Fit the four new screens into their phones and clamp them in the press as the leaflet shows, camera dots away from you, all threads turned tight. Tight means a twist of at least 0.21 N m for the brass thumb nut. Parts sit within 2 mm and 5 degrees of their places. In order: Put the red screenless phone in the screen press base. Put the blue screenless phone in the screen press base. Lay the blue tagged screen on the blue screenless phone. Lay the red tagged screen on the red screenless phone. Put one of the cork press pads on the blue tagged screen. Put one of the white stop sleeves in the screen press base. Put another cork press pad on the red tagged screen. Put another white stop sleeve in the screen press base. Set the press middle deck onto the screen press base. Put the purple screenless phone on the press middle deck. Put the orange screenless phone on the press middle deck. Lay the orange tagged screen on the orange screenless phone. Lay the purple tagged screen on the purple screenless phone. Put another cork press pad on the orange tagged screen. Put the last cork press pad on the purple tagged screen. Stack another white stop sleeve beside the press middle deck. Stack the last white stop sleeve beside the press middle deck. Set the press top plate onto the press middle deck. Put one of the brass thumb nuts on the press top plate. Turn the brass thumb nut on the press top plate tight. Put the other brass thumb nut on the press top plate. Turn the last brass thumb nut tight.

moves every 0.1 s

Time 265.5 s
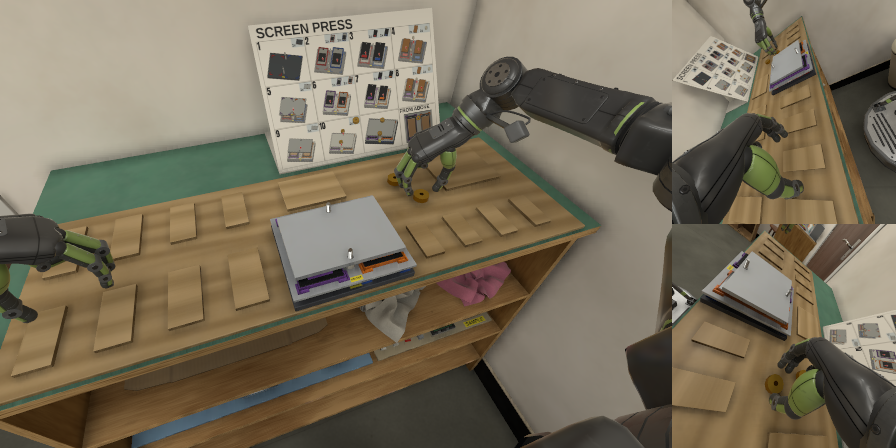C546 R543607377500600500400500492040t515520624i524574625m506574625r490541565l479539559e598551315 L416591305500600499423500437070t515495625i524411625m506410625r490460566l478461559e368552223 E481546

R501513499t500512500i500488500m500488500
R500509499t500502500i500499500m500499500
R500505499t501507499i500497499m500497499r500500499l500501499
Rt502515496i499494498m500495498r500500497l501500498
Rt502520495i499491498m500491497l501500497
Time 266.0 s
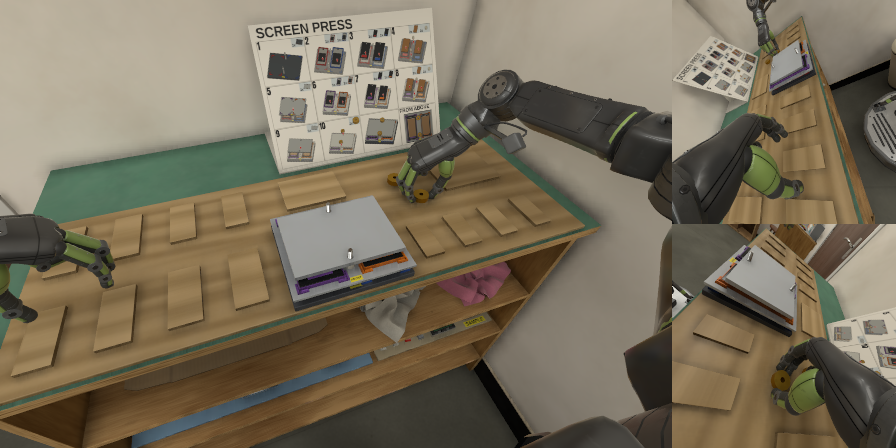C546 R544610377499600500400499492025t515528624i524568625m506568625r490541564l479539558e598553315 L416591305500600499423500437070t515495625i524411625m506410625r490460566l478461559e368552223 E481546

Rt501518495i499491498r500500497l501500497
Rt501518495i499490498m500490497r500500497
Rl500500498
Rr500500497l500500498
Rl500501498
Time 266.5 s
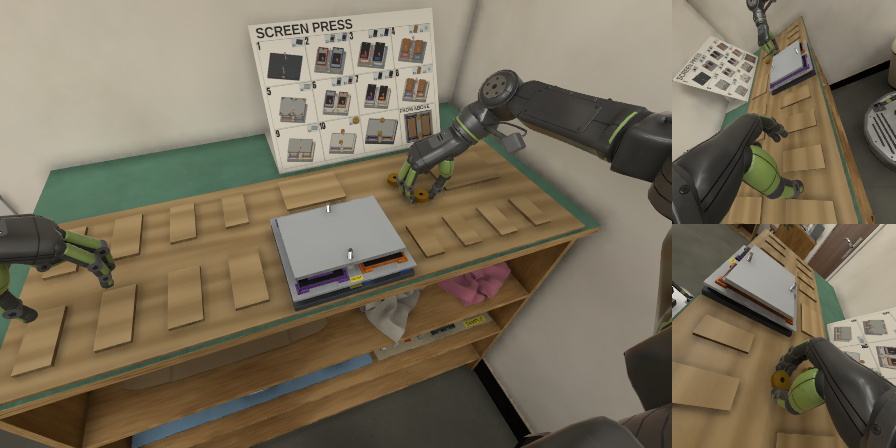C546 R544610377499600500400499492024t515528624i524567625m507567625r490541559l479539554e598553315 L416591305500600499423500437070t515495625i524411625m506410625r490460566l478461559e368552223 E481546

Rr500501497l500501498
hold
hold
Rr499501499l500501499
R501499499
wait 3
R500489499
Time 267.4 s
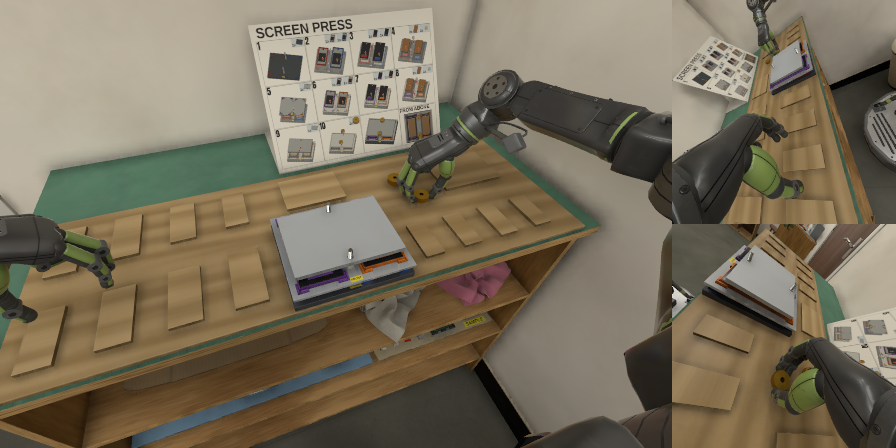C546 R544610377499600500400499492024t515528624i524567625m507567625r490542557l478541552e598553315 L416591305500600499423500437070t515495625i524411625m506410625r490460566l478461559e368552223 E481546

R500478499e500490500
R500467499e499484501
R499461498 L500499498
R494461496500498499500
R486465493500495500500
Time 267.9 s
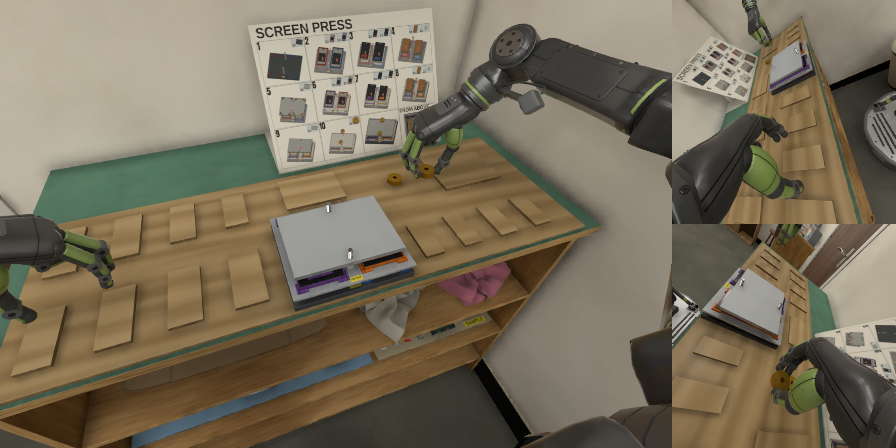C546 R542592376499600500401499490024t515528624i524567625m507567625r490542557l478541552e598546315 L416591305500600499423500437070t515495625i524411625m506410625r490460566l478461559e368552223 E481546

R471479486500489500500
R458490480500484500500
R451497477500481500500e478494513
R450498476500481500500
R451498476500481500500
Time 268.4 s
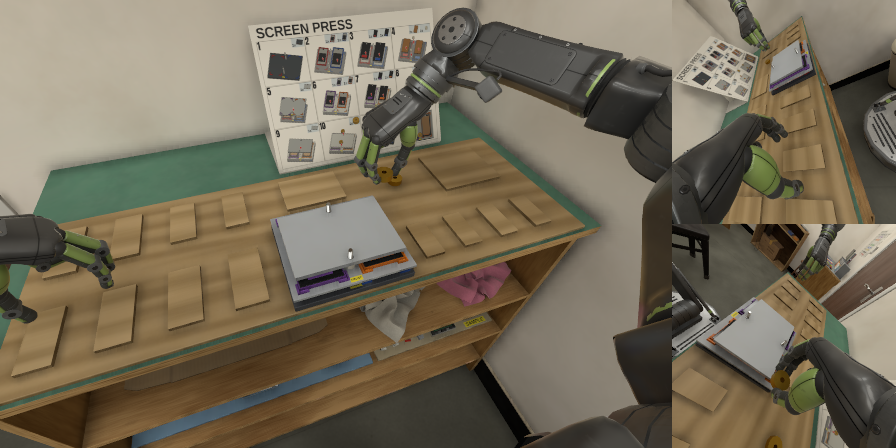C546 R522589367499600500407500463024t515528624i524567625m507567625r490542557l478541552e588543320 L416591305500600499423500437070t515495625i524411625m506410625r490460566l478461559e368552223 E481546

R452499476500482500500
R454499477500482500500e467498514
R459499479500484500500e469497511
R473503487500490501500e479500507
R488507493500495501500
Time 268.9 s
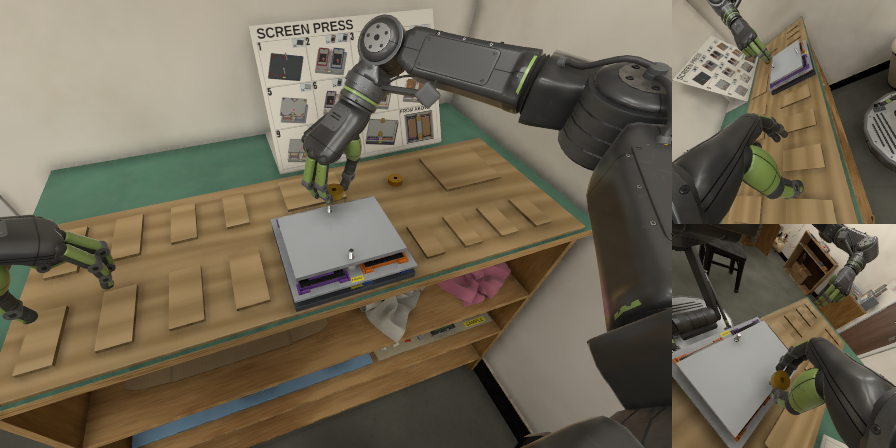C546 R499590356500600500422500437024t515528624i524567625m507567625r490542557l478541552e574543327 L417591305500600499423500437070t515495625i524411625m506410625r490460566l478461559e368552223 E481546

R497505497
R499502499
hold
hold
hold
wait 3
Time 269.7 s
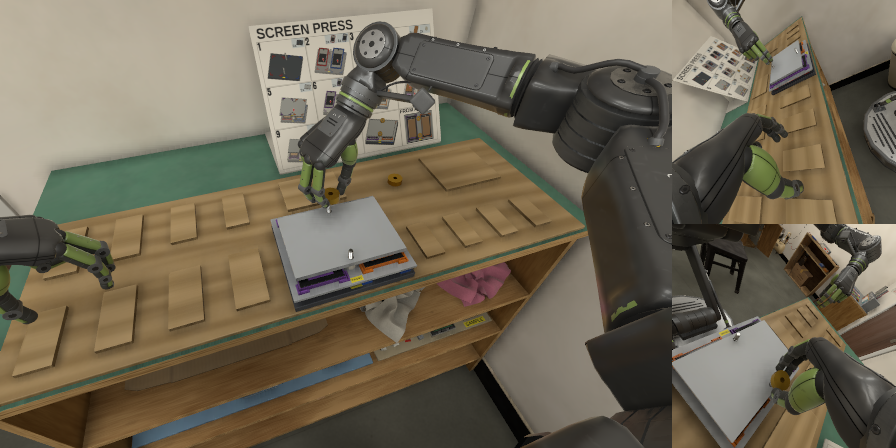C546 R498591356499600500423500437024t515528624i524567625m507567625r490542557l478541552e572544327 L416591305500600499423500437070t515495625i524411625m506410625r490460566l478461559e368552223 E481546

hold
R501500499
R501502499499500499500
R501502499
R500502499
R499502499
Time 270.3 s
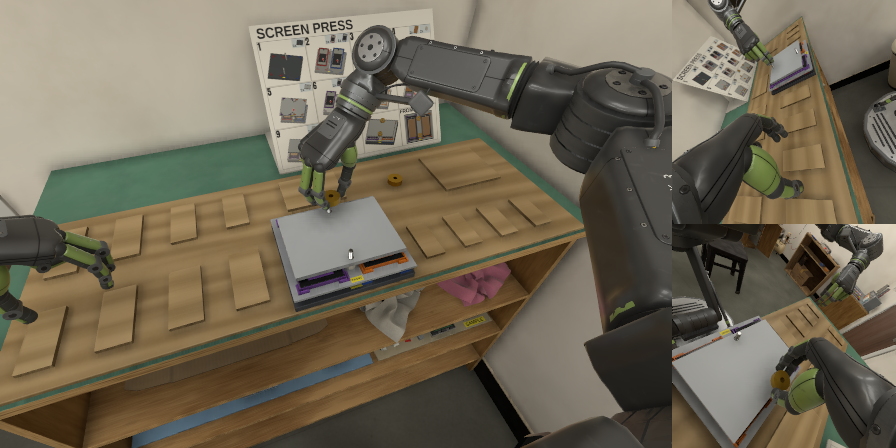C546 R498593356500600499423500437024t515528624i524567625m507567625r490542557l478541552e572544327 L416591305500600499423500437070t515495625i524411625m506410625r490460566l478461559e368552223 E481546

R498502499
R499501500
R499501500
R500501499
R501501499
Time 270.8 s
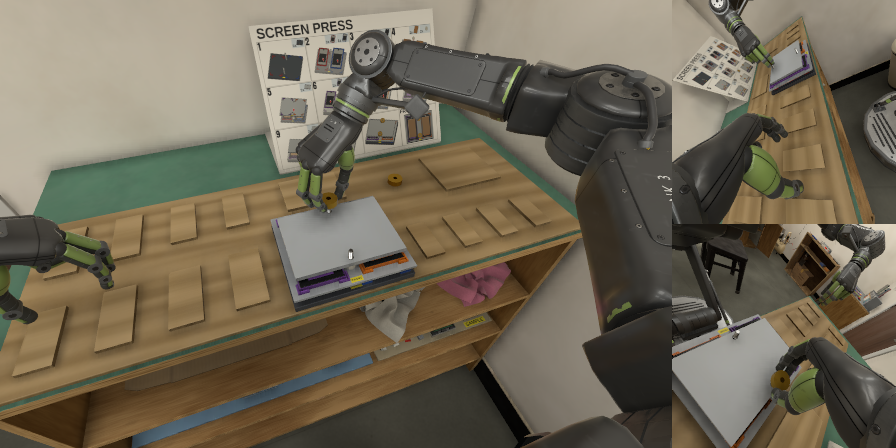C546 R497594356500600499423500437024t515528624i524567625m507567625r490542557l478541552e571545327 L416591305500600499423500437070t515495625i524411625m506410625r490460566l478461559e368552223 E481546

R502501499
R501501499
hold
hold
hold
R501501499
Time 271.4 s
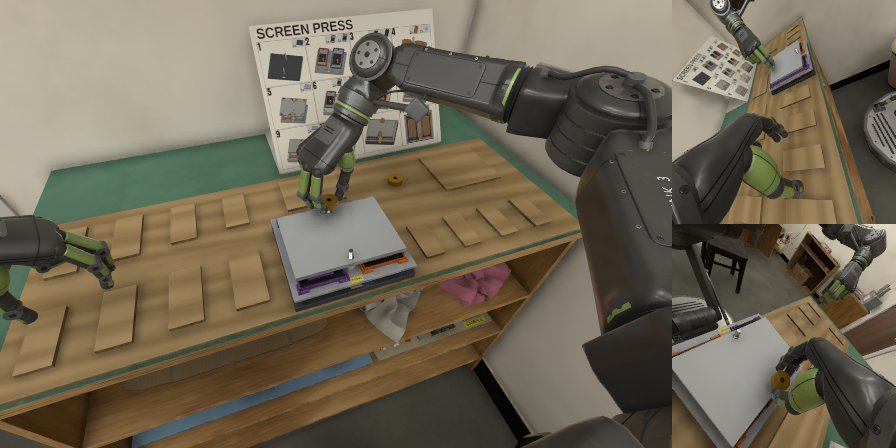C546 R497595356500600499423500437024t515528624i524567625m507567625r490542557l478541552e571545328 L416591305500600499423500437070t515495625i524411625m506410625r490460566l478461559e368552223 E481546

R501503499
R501504500
R501503500t500514496i498493498m500493498r500501499
R501502499t500505499i499498499m500498499
Rt500499500i500501500m500501500r500499500
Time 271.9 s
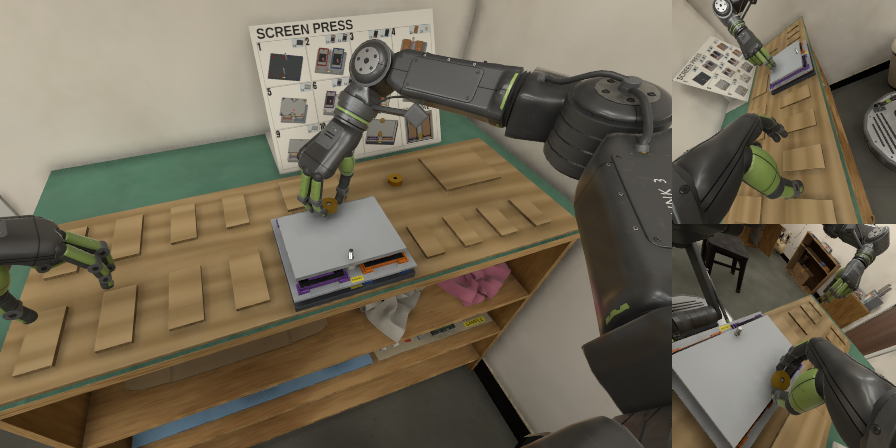C546 R497597356500600499423500437025t515527624i524568625m507568625r490543556l478541551e571547328 L416591305500600499423500437070t515495625i524411625m506410625r490460566l478461559e368552223 E481546

Rt500497500i501503500m500503500r500499500
Rt500495500i500505500m500505500
Rt500490500i500508500m500509500r500500503l500500503
Rt500493500m500506500r500499504l500499503
Ri500503500r500499507l500498506
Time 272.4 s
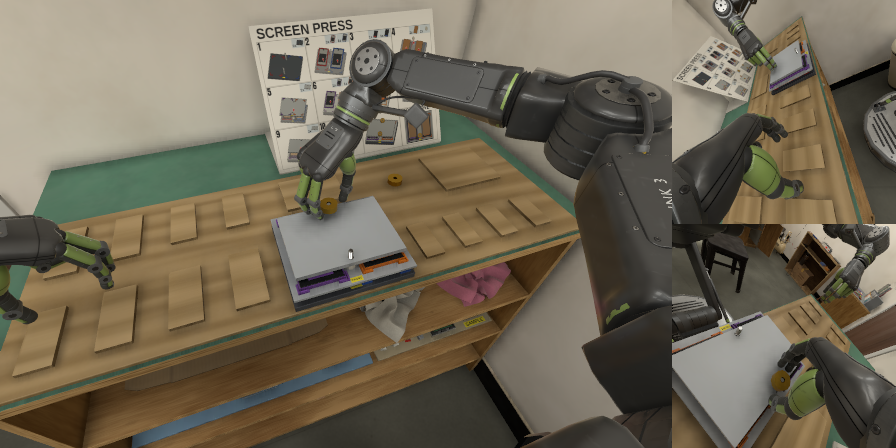C546 R498597356500600499423500437044t515518624i524576625m507577625r490541560l478540554e571547328 L416591305500600499423500437070t515495625i524411625m506410625r490460566l478461559e368552223 E481546

hold
Rr500500504l501499504
Rr500500502l501500502
Rr500500502
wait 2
R505500502
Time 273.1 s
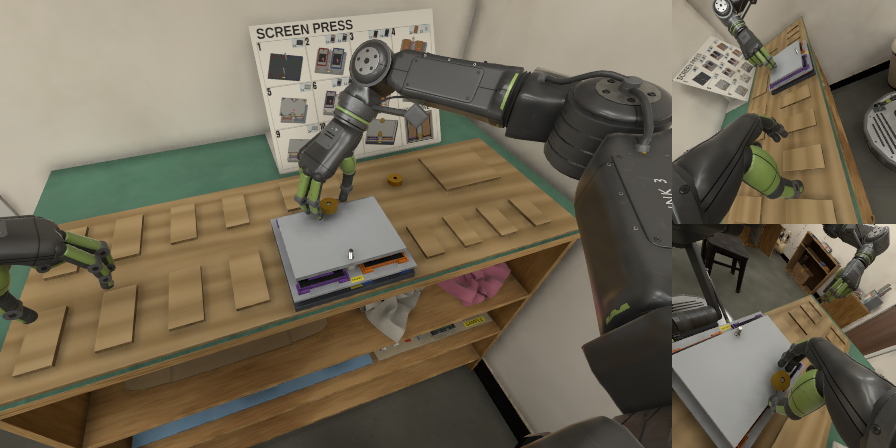C546 R498597356500600499423500437045t515517624i524577625m507577625r490541566l479539559e571547328 L416591305500600499423500437070t515495625i524411625m506410625r490460566l478461559e368552223 E481546

R508501506
R503500512
R495499517m500499500
R497499519i499496500
R503500517501500500500i498493500
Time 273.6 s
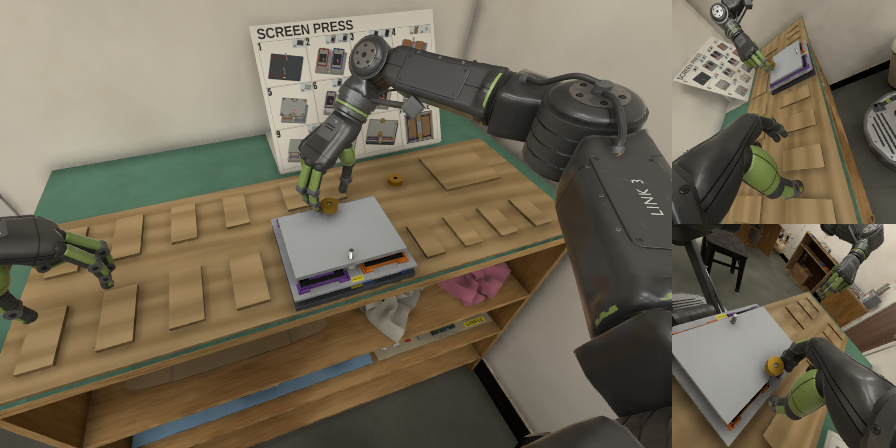C546 R498597363500600499423499437048t515517624i525583626m507576626r490541566l479539559e566548329 L416591305500600499423500437070t515495625i524411625m506410625r490460566l478461559e368552223 E481546

R511500513i498491499e496499501
R518500509i499490499e503496499
R523499501i500489499e513497497
R526499491i501490499
R523499479i502496500
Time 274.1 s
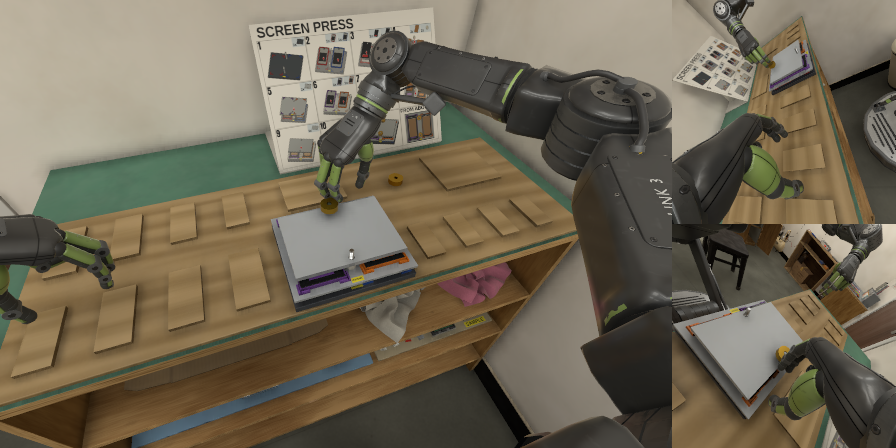C546 R506597364499600500422499437041t515517624i522571625m505575625r490541566l479539559e571547327 L417591304500600499423500437070t515495625i524411625m506410625r490460566l478461559e368552222 E481546

R517499474i502502500
R507502473i501505501
R496502478m502509502
R488502485i500503500m501510502
R485501492m500510502
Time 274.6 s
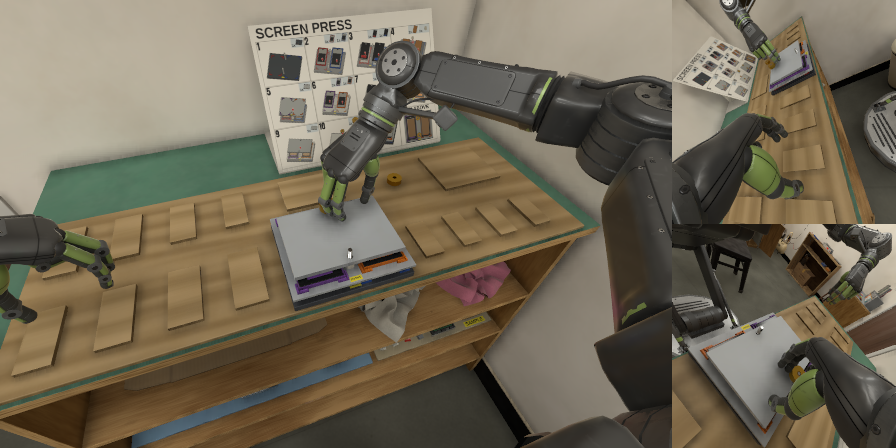C546 R507597355500600500423500437043t515517624i524575625m507576625r490541566l479539559e579547325 L416591305500600499423500437070t515495625i524411625m506410625r490460566l478461559e368552223 E481546

R484500499i500501500
R484499506e482496506
R484499514m499500500
R485498519m499497499
R491499519m499496499
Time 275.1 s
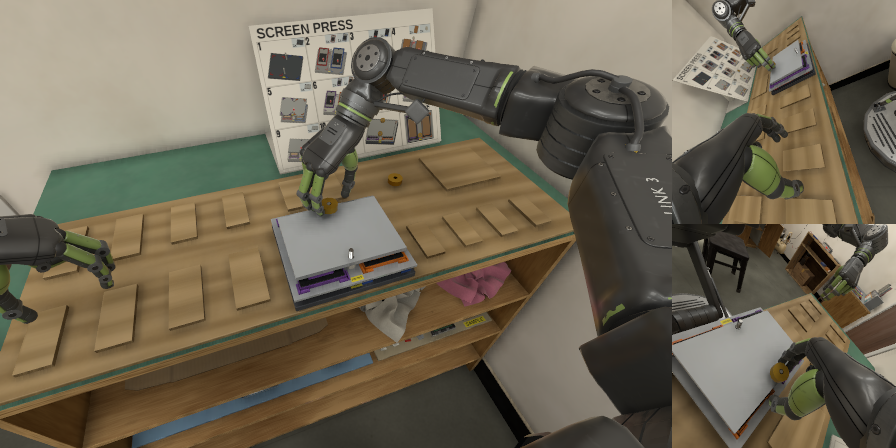C546 R498597360500600499423500436048t515517624i525581626m506580626r490541566l479539559e569547328 L416591305500600499423500437070t515495625i524411625m506410625r490460566l478461559e368552223 E481546

R498499519m500496500
R507499515i499493500m500497500
R514499511i499492499
R520500505i500492499
R524500499i501490499
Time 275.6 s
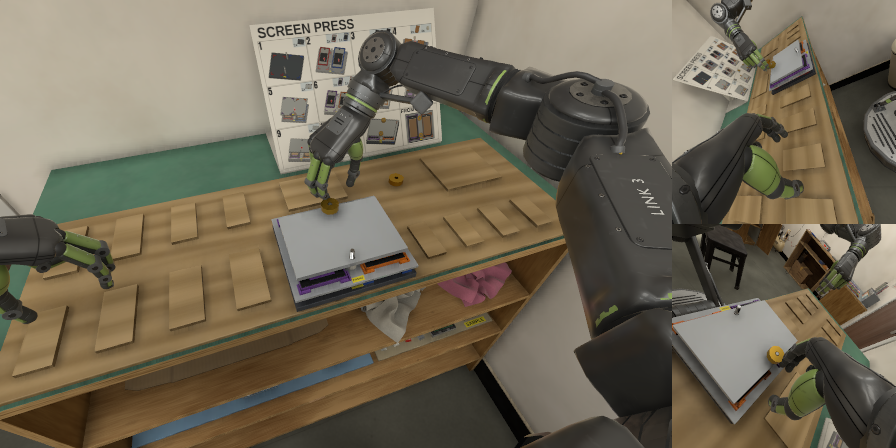C546 R502597366499600500422500437044t515517624i521576625m506577625r490541566l479539559e567548329 L417591304500600499423500437070t515495625i524411625m506410625r490460566l478461559e369552222 E481546

R526499486i501493500e525496494
R523499475i502499500
R514500473i501503500
R503502475i501504500m502506501
R493502482i500504501m502509502
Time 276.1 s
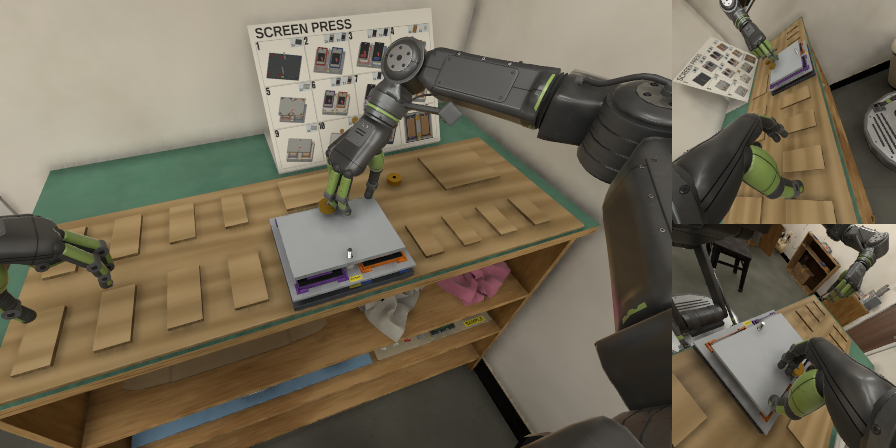C546 R508597356500600500422500437040t515517624i524574625m506571624r490541566l479539559e579546325 L416590305500600499423500437070t515495625i524411625m506410625r490460566l478461559e368552223 E481546

R487501488m501509502
R484500494m500509502
R483499501
R482499510
R483499517m498500500e474499508
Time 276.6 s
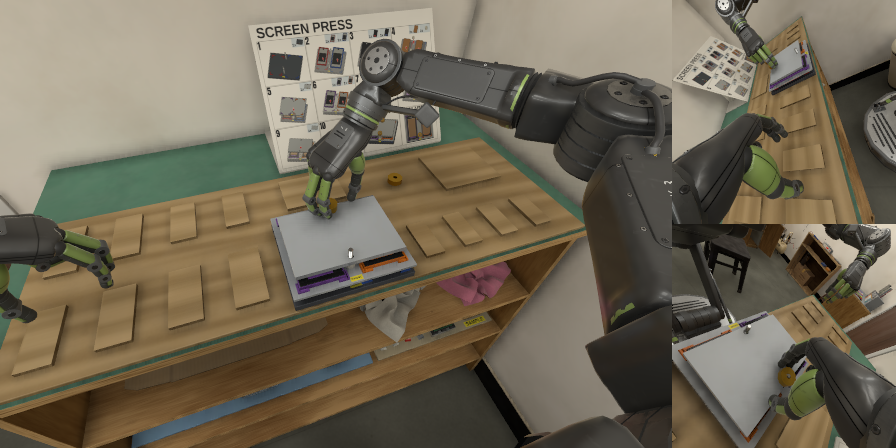C546 R501597356500600500423500436047t515518624i523576626m508583626r490541566l479539559e574547327 L416591305500600499423500437070t515495625i524411625m506410625r490460566l478461559e368552223 E481546

R487500519m498497500e474498507
R493499519m499496499
R502499516i499494499m500496499
R510499514i499493499
R516499510i499492499
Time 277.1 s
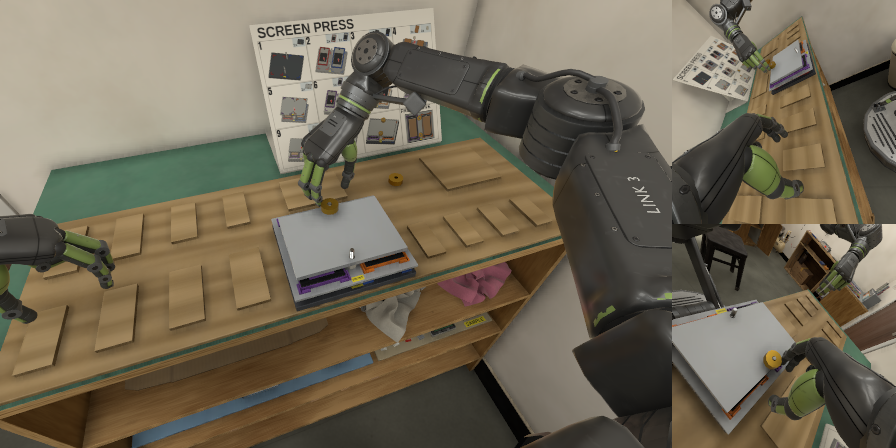C546 R499597366500600500423500437047t515517624i523581626m506577625r490541566l479539559e565547329 L417591305500600499423500437070t515495625i524411625m506410625r490460566l478461559e369552223 E481546

R520499504i500490499m500499500
R525499492i501491499
R527499481
R519499476i502501500
R509500474i501504501e521498493
